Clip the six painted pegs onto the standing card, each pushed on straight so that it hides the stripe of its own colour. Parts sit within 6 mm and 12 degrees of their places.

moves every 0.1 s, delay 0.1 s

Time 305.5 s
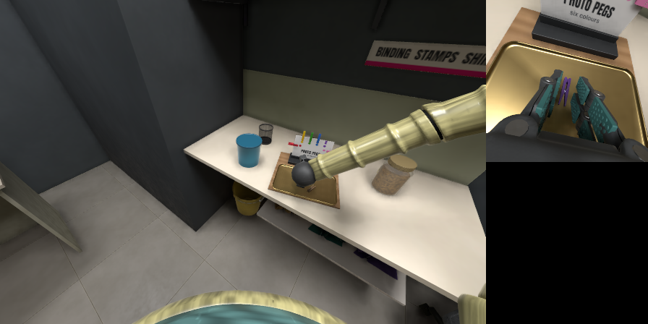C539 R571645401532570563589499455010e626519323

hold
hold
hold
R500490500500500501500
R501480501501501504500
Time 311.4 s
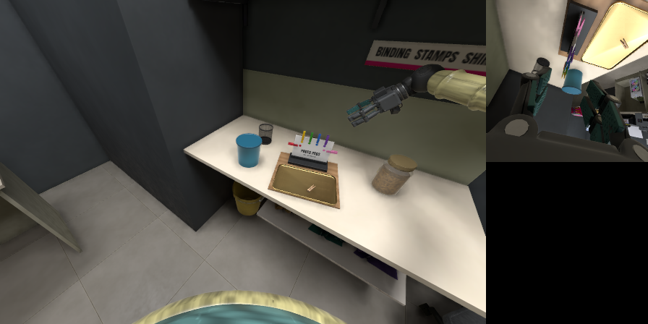C539 R618581426435572526462499407060e662541291

hold
hold
hold
hold
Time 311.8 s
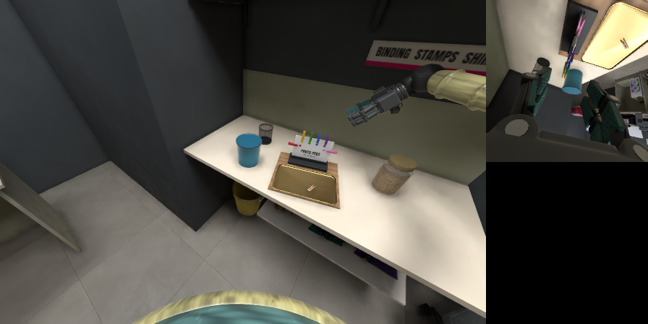C539 R618581426435572526462499407060e662541291

hold
hold
hold
hold
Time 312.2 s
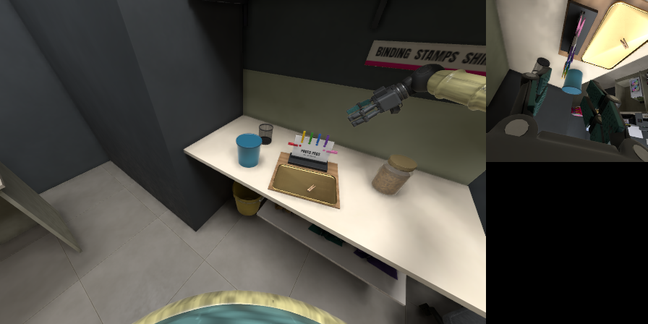C539 R618581426435572526462499407060e662541291

done
